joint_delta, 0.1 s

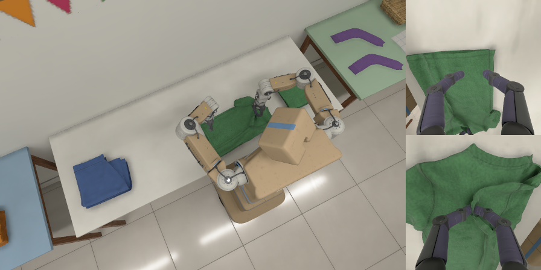R joints 91 16 -110 91 -70 3 -22, 371 -156 42, -7 1 -100, -99 -13 7, 0, tips 0 -8 144, 0 6 144. L joints 103 17 -116 91 -68 11 -16, 416 181 102, 0 0 -100, 100 0 0, 35, tips 0 26 146, 0 -25 146. Torso joints 497. Base. Camera -81 423 1512, 30 -12 -94, -43 -90 -2

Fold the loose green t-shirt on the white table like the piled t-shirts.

R489504513504493482579500t500519489i500473483 L500500500500500500500501t500500500i500500500 B500500500
